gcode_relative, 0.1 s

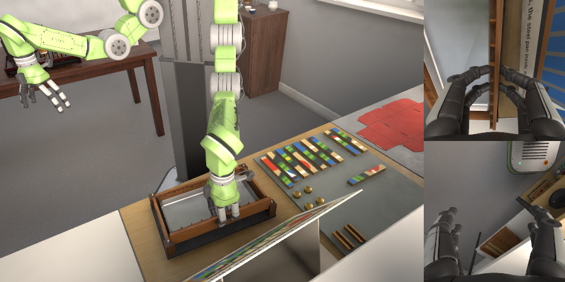R 349 -386 235, 0 0 -100, 0 100 0, 126, tips 18 -74 147, 18 74 147, -18 74 147, -18 -74 147. L 538 299 81, -1 -1 -100, 78 63 -1, 10, tips 18 13 146, 18 -13 145, -18 -14 145, -18 13 146. Base. Camera 1009 426 721, -75 -24 -61, -28 96 -3

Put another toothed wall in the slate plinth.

T2 G91 G1 X0.1 Y0.0 Z-6.3 A0.0 B0.0 C0.0 S0.0
